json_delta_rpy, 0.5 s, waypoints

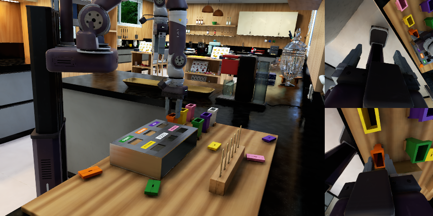R 371 -202 96, -1 0 -100, 77 -64 0, 33. L 348 39 337, 0 0 -100, 0 -100 0, 94. Base. Camera 93 -1193 404, 22 94 -27, 98 -21 6

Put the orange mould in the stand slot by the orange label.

{"right": {"position": {"x": -7.0, "y": -9.2, "z": 55.7}, "rotation": {"roll": 0.0, "pitch": -0.1, "yaw": 0.0}, "grip": 0.23}, "left": {"position": {"x": -0.5, "y": 0.0, "z": 0.2}, "rotation": {"roll": 0.0, "pitch": -0.1, "yaw": 0.0}}, "base": {"forward": -0.2, "left": 0.1, "turn_left": 0.0}}
